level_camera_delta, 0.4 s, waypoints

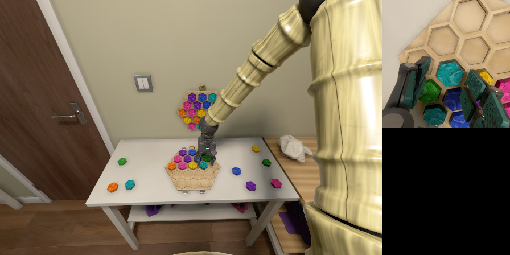R 75 598 520, 0 100 1, -100 0 -5, 57. Base. Head -13 36. Camera 659, 0 59 81, 100 0 0

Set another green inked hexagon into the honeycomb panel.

R642490510500490499501 B500500500
